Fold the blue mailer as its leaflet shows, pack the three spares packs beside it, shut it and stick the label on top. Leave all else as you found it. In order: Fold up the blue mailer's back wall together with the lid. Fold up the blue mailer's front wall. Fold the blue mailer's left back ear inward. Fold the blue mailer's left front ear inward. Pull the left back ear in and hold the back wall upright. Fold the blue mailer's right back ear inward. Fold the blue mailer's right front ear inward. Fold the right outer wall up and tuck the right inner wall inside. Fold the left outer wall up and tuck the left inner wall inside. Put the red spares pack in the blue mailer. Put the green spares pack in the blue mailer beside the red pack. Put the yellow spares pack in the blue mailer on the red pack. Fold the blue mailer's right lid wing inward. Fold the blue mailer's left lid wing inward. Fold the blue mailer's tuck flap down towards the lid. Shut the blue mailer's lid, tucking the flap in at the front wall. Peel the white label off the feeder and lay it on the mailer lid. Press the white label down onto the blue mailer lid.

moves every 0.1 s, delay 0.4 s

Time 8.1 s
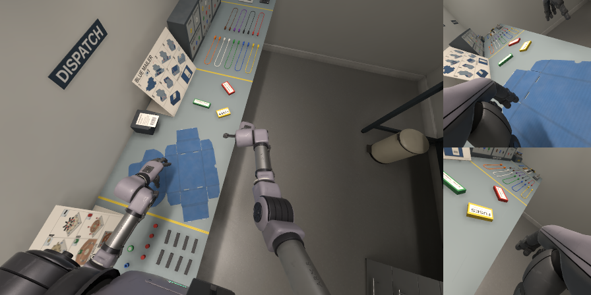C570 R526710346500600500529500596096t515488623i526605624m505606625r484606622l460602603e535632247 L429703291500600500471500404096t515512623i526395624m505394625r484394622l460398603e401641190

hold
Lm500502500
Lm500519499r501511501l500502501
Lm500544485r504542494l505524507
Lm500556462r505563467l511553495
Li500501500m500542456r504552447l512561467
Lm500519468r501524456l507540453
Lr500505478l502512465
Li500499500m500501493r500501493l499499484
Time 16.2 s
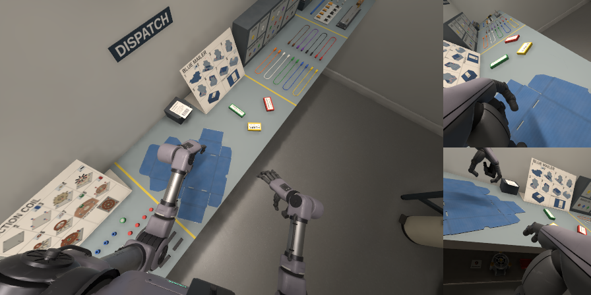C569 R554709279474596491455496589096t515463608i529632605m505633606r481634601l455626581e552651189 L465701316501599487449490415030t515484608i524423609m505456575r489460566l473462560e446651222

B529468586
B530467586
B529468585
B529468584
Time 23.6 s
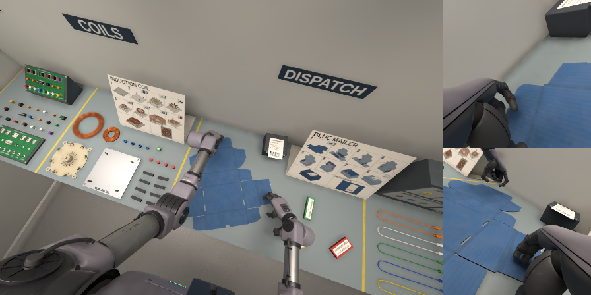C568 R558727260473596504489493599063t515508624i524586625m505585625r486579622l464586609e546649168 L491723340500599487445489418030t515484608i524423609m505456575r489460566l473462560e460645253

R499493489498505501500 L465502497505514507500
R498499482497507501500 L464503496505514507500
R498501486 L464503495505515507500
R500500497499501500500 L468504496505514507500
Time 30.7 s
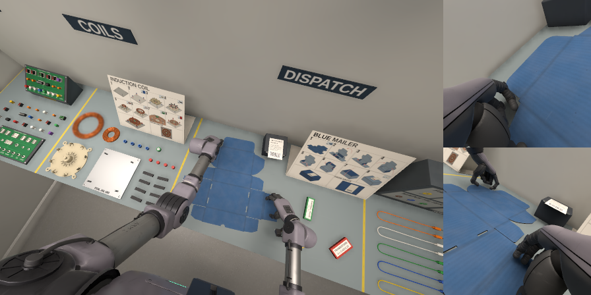C568 R561727259474596503494495600063t514507624i524586625m505585625r486586622l464586609e547649166 L491732337501599488448490415031t515484608i524421610m505456575r489460566l473462560e461645254

L499485492509500494500
L498484490509500494500i499506498
Rt497507500 L498484488510501493500
L498484486511501493500
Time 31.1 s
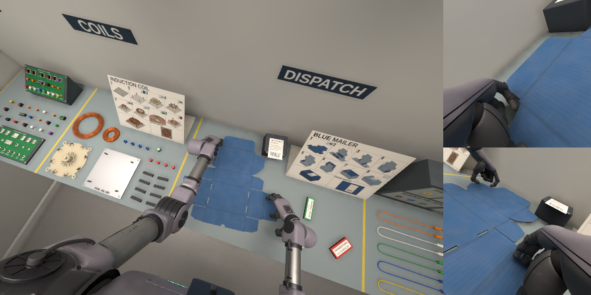C568 R561727259474596503494495600063t514507624i524586625m505585625r486586622l464586609e547649166 L491728337505600495447498415030t515484608i524422610m505456575r489460566l473462560e459647248

L497485483511501492500
L497486481511501492500i499507498
Rt498508500 L497487479511501492500
L497489478510501493500i499508497
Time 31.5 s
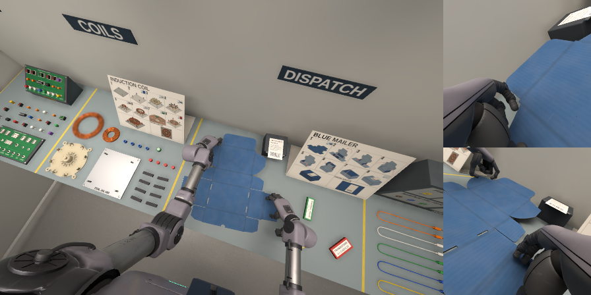C568 R561727259474597503494495600064t514507624i524586625m505585625r486586622l464586609e547649166 L490720335514598511448517416030t515484608i524422610m505456575r489460566l473462560e455651235

L497492478509501493500
Rt499509500 L498497484506501496500i499508497
Rr500501502 Li499508498
L500502496
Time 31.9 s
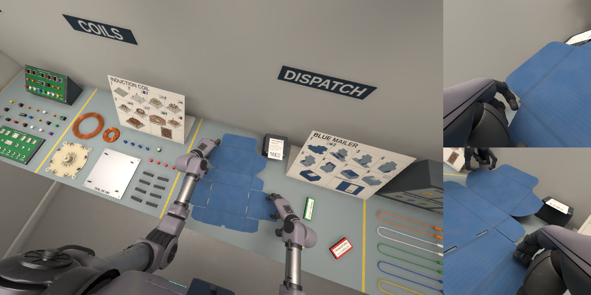C568 R561727259474597503494495600064t514507624i524586625m505585625r486586621l464586609e547649166 L489712329526592529451538421030t515484608i524422610m505456575r489460566l473462560e451652222

hold
Li499505499
Rt500509500
L499504498498500501500i500504500
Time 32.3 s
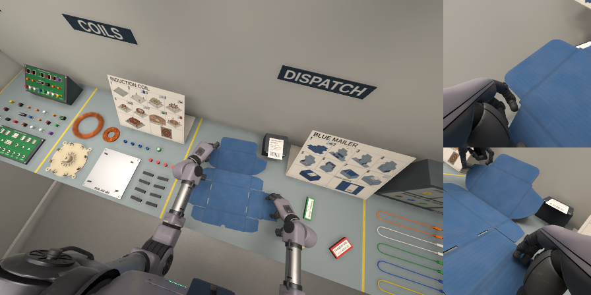C568 R561727259474597503494495600063t514507624i524586625m505585625r486586622l464586609e547649167 L489711327528590533452543423029t515484608i524425609m505456575r489460566l473462560e449652218

L501508507493500504500
L503513518487500508500
L504518525484500510500i500504499
L504520524484500510500i500498500
Rt501508500r500499501 L503520519483500509500i500495501
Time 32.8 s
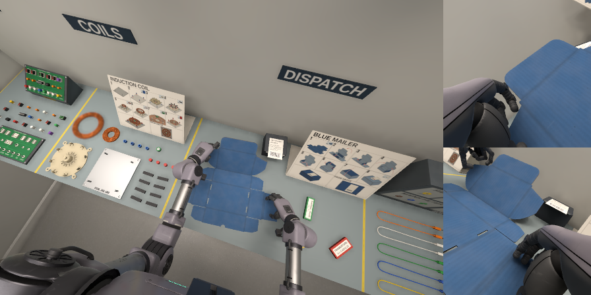C568 R561727259474597503493495600063t514508624i524586625m505585625r486587622l464586609e547649166 L489711328528591531452541422029t515484608i524425609m505456575r489460566l473462560e450652221

Rt501508501 L502519513483501508500
L501518509482501507500
Rt501507501 L500517507482501506500i500499500
Rr500499501 L500517507482502506500
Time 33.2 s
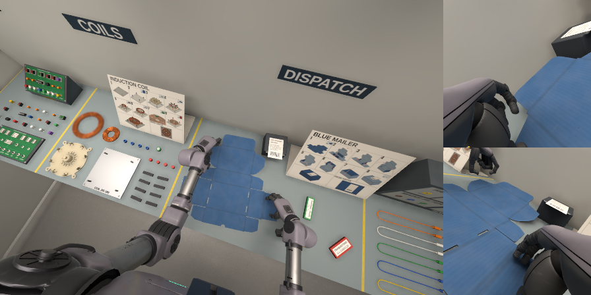C568 R561727259474597503493495600062t514508624i524586625m505585625r486587622l464586609e547649166 L491720337514599506448512415028t515484608i523426609m505456575r489460566l473462560e456650240

L500516504483502506500
Rr500499501 L498508496487501505500
L496502487492500504500t501500500
Rt501508500 L496495483495500502500
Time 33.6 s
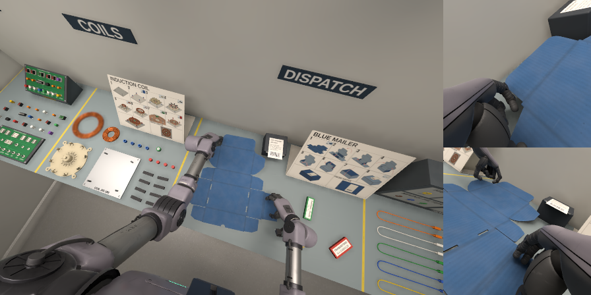C568 R562727259474597503493495600062t514508625i524586625m505585625r486587622l464586609e547649167 L491728340505598479446485417029t515484608i524424610m505456575r489460566l473462560e459643259

L497488487496501500500
Rr500499502 L497481492496502498500
L497477493496502497500
L497475492497502496500
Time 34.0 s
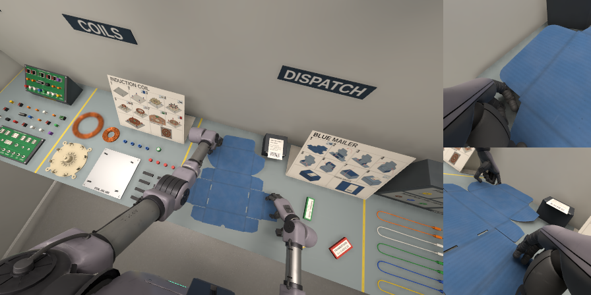C568 R562727259474596502493496600063t515508625i524586625m505585625r486587621l464586609e547649167 L490729336499594466447471420029t516484608i524423610m505456575r489460566l473462560e461640264

Rr500499502 L496475491496502495500
L495476490496502494500
Rt502507499 L495476489496502493500
Rr500499501 L495478487495501493500
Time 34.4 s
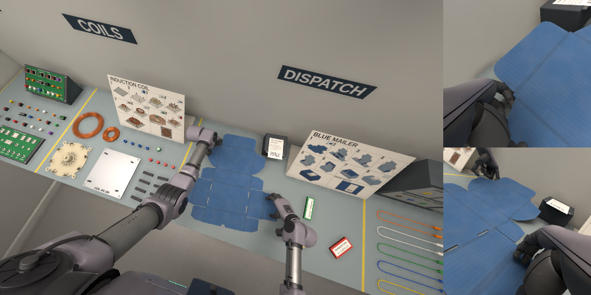C568 R562727259474596503493495600063t515508625i524586625m505585625r486587622l464586609e547649167 L489721333502592462444469423029t516484608i524423610m505456575r489460566l473462560e458643258

L494479485495501494500
L493476481496501495500
Rr500498502 L492474476497502495500
Rt502508501 L492475471497502496500
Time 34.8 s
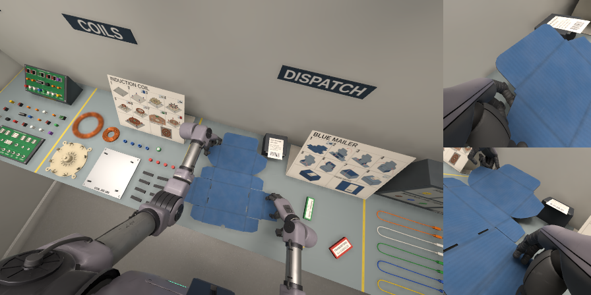C568 R562727259474597503493495600063t515508624i524586625m505585625r486586622l464586609e547649167 L488710328509590457440471426030t516484608i524422610m505456575r489460566l473462560e454646254

L492478468497503496500i500502500
L492482466497503496500i500503500
Rt502508501 L490484464498503496500
L490488461498503497500
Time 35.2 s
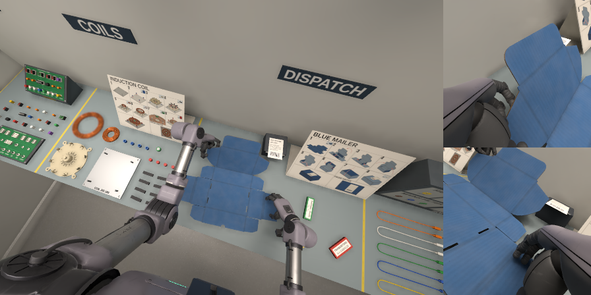C568 R562727259474597504493494600063t515507624i524586625m505585625r486586621l464586609e547649167 L486699320515587453436472428030t516484608i524422610m505456575r489460566l473462560e449650245

L490491460498503497500i500503499
L491495458500503497500
Rr500499501 L490498456502503497500
L490503454506504496500
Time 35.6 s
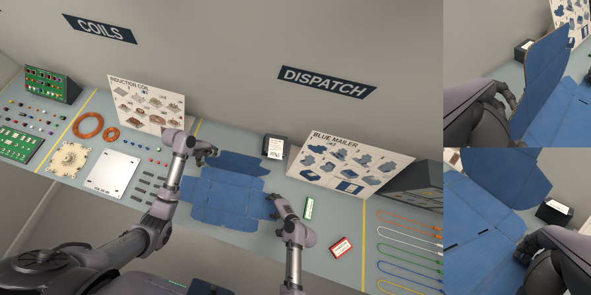C568 R562727259474597503493495600063t515507624i524586625m505585625r486586622l464586609e547649167 L483691305518585450432474431030t516484608i524422610m505456575r489460566l473462560e444652232

Rt502509500 L489508454510505495500
L489513455512506493500
L489517456513506493500i500500501
L489522460512506493500
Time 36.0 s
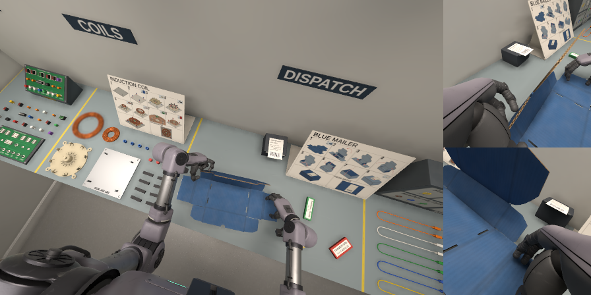C568 R562727259474597503493495600063t515507624i524586625m505585625r486586622l464586609e547649167 L480689288519585452428479434029t516484608i524424609m505456575r489460566l473462560e440652214

L491526463512506493500
L491531465512505492500i500499500
L492533468511504492500
L493532474507502495500
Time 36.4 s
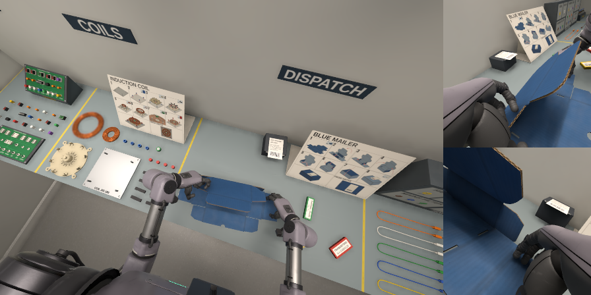C568 R562727259474596503493495600063t515508624i524586625m505585625r486587621l464586609e547649167 L476695270524591466422497438029t516484608i524424610m505456575r489460566l473462560e430646191

L494527480503501498500
L496516488
hold
L499501499
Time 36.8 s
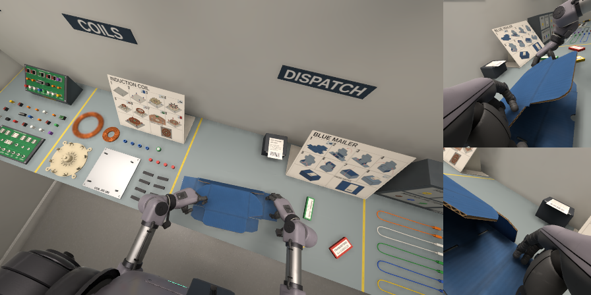C568 R562727259474597503493495600063t515508624i524586625m505585625r486587621l464586609e547649167 L473708256532592479418516445029t516484608i524423610m505456575r489460566l473462560e421639180

hold
hold
hold
Rr500498502
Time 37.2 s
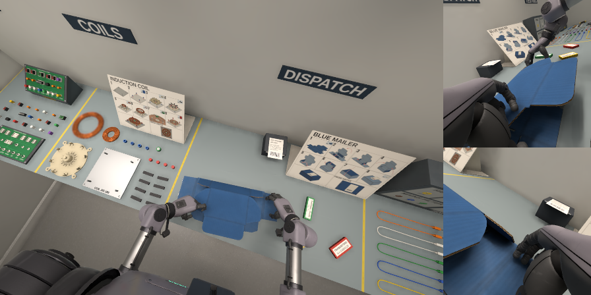C568 R562727259474597503493495600063t515508624i524586625m505585625r486587621l464586609e547649167 L472714252533592480418518446029t516484608i524423610m505456575r489460566l473462560e421639179

L498501499
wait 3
Rt502508501r500497501 L502483513496499502500
L505466526493497505500
L507460536491496507500
L507465537488496507500
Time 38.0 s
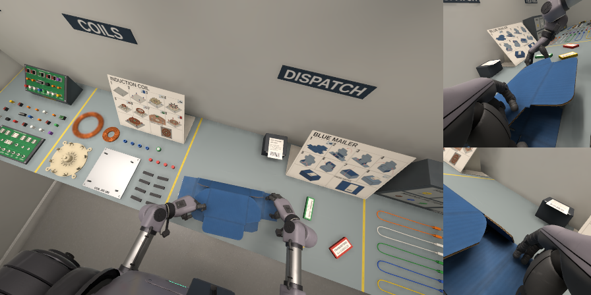C568 R562727259474597503493495600063t515508624i524586625m505585625r486587622l464586609e547649167 L472714252533592480418518446029t516484608i524423610m505456575r489460566l473462560e420639180

L508470541487495508500
L509473545486494509500
Rt502508500 L510480547485493508500
L510487549486493507500
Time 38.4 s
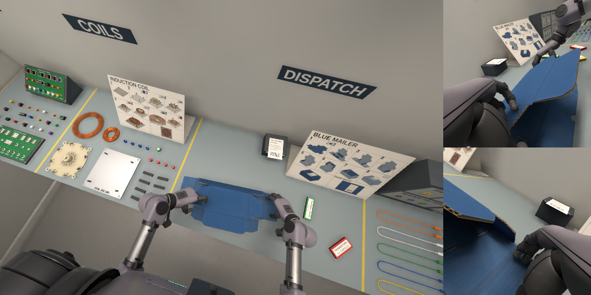C568 R562727259474597503493495600063t515508625i524586625m505585625r486586622l464586609e547649167 L474701263527592472420506441029t516484608i524423610m505456575r489460566l473462560e428645188

L510495551489495506500
L507502548494497504500
L495507545497499502500
L481510538
